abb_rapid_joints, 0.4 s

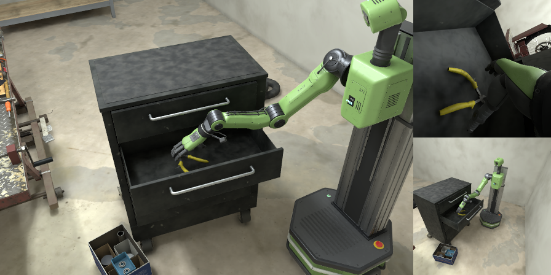R joints 36 17 70 -67 -16, 666 -362 70, 0 -40 -92, 100 5 -2, 96, tips 15 -27 114, 21 120 115, 4 120 117, -13 122 113. Torso joints 581. Camera 1138 836 1200, -33 -70 -63, -90 44 -3
MoveAbsJ [35.8,16.8,70.1,-66.9,-15.7], vmax, fine, tool0;
g_MoveTo 96.0;
Set_thumb [15.2,-27.0,114.2];
Set_index [21.0,119.6,115.5];
Set_middle [3.9,120.0,116.7];
Set_ring [-12.5,121.6,112.7];
Set_torso [580.5];

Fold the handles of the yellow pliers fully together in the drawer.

MoveAbsJ [34.8,16.4,62.7,-58.8,-14.1], vmax, fine, tool0;
Set_thumb [15.2,-26.0,114.2];
Set_index [20.9,116.2,117.4];
Set_middle [3.8,118.1,117.7];
Set_ring [-12.6,118.8,114.7];
